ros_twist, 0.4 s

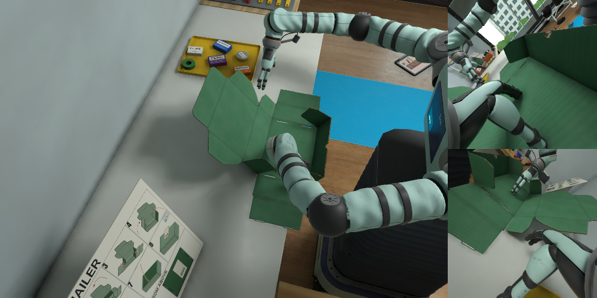R 601 -283 859, -3 -12 -99, 17 98 -13, 81, tips 13 -19 99, 18 98 99, 3 99 100. L 482 27 812, 1 -4 -100, -3 100 -4, 81, tips 13 11 103, 18 -89 104, 4 -90 105. Base. Camera 485 774 1812, 15 -58 -80, -96 -27 1

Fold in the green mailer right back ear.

right_twist: {linear: {x: -0.082, y: 0.084, z: -0.032}, angular: {x: 0.00, y: 0.00, z: 0.00}}
right_gripper: {position: 0.081}
right_thumb: {thumb_x: 0.000, thumb_y: 0.000, thumb_z: 0.000}
right_index: {index_x: 0.000, index_y: 0.000, index_z: 0.000}
right_middle: {middle_x: 0.000, middle_y: 0.000, middle_z: 0.000}
left_twist: {linear: {x: 0.001, y: 0.000, z: 0.002}, angular: {x: 0.00, y: 0.00, z: 0.00}}
left_gripper: {position: 0.080}
left_thumb: {thumb_x: 0.000, thumb_y: 0.000, thumb_z: 0.000}
left_index: {index_x: 0.000, index_y: 0.000, index_z: 0.000}
left_middle: {middle_x: 0.000, middle_y: 0.000, middle_z: 0.000}
cmd_vel: {linear: {x: 0.000, y: 0.000}, angular: {z: 0.000}}
